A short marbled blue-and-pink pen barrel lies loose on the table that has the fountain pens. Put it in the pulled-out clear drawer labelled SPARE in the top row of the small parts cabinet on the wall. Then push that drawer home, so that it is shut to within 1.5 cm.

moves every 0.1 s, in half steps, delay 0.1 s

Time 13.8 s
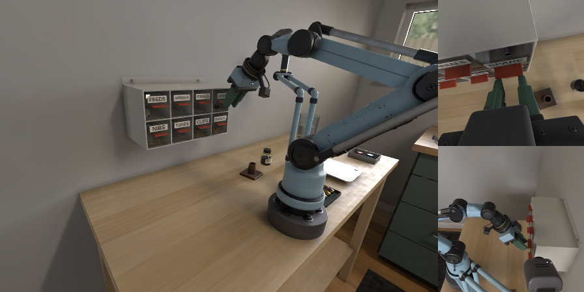C521 R506533428460578547576500565023

R494500508
R496500505502500501500
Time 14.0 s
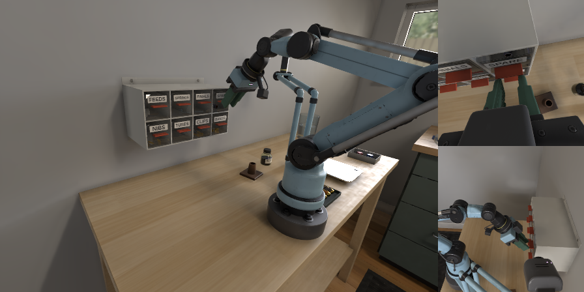C521 R505533429459577549576500565023

R497500503
R499500502502500501500
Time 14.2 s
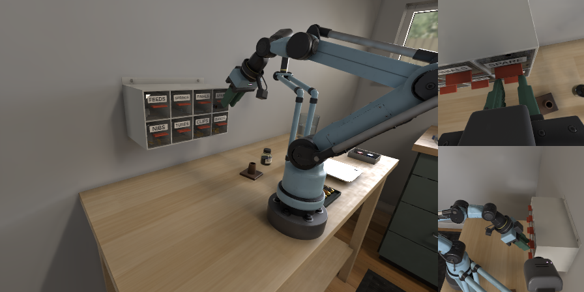C521 R505533430458576549576500565023

R499500502
R499500502
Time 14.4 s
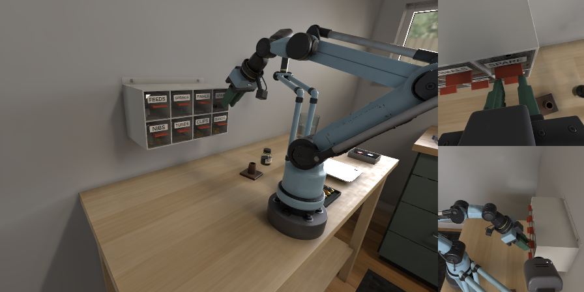C521 R505533430458576549576500565023

R499500502
R499500502
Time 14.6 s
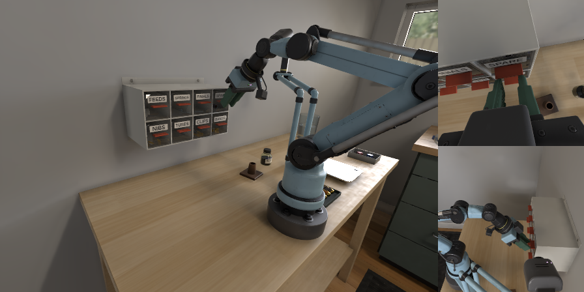C521 R505533430458576550576500565023

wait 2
R513494485497500497540
R529486467492500494540
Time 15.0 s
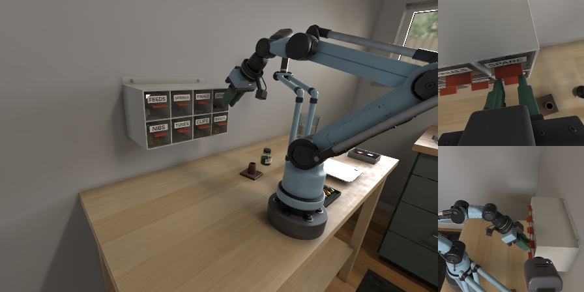C521 R504533430458576550576500565023

R538480456489500491540
R538478456488500490540
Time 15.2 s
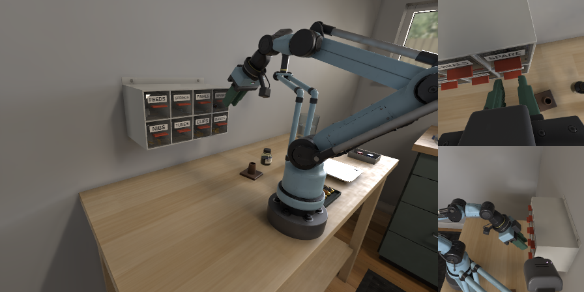C521 R507531427460578548576500565023

R531482463489500491540
R523488473492500494540
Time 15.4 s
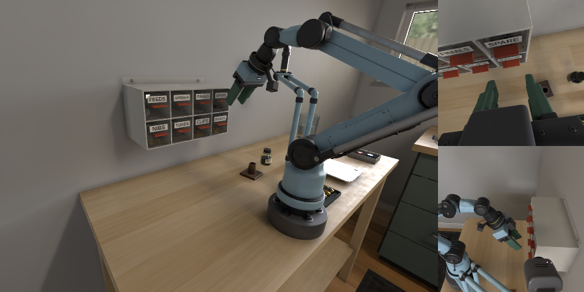C521 R512529422463582544576500565052

R513494485497500497530
hold
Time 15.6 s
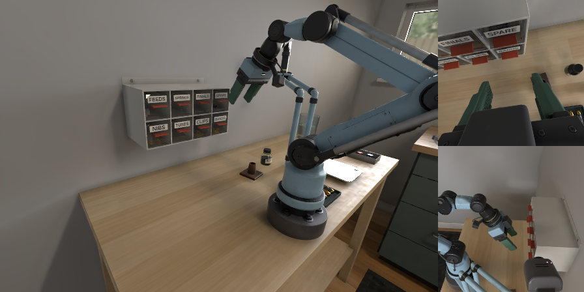C521 R514527419465584542576500565069

hold
hold
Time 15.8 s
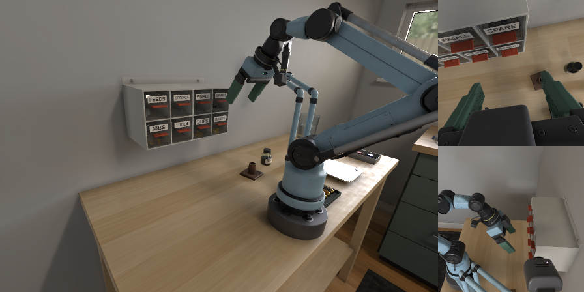C521 R515527418465584542576500565094

hold
hold
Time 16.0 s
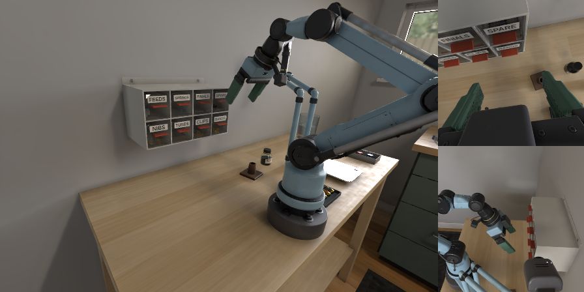C521 R515527418465584542576500565093

hold
hold
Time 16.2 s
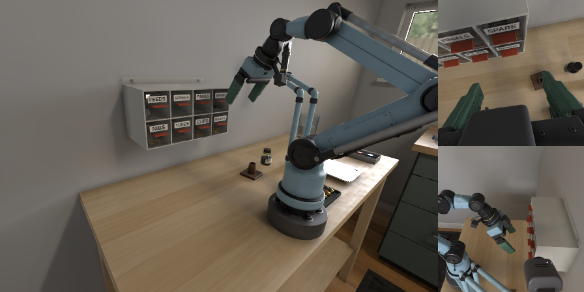C521 R515527418465584542576500565093

hold
hold
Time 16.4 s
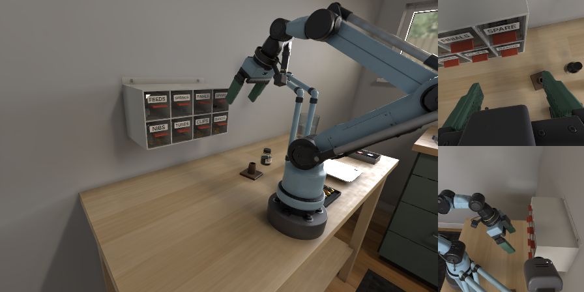C521 R515527418465584542576500565093

hold
hold
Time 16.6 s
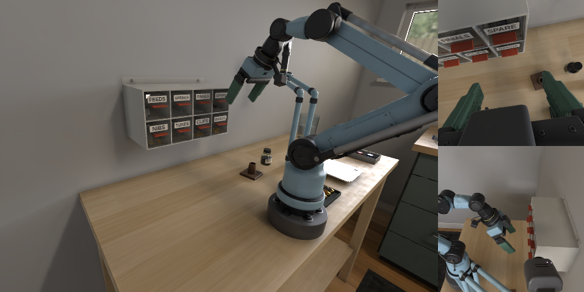C521 R515527418465584542576500565093

done
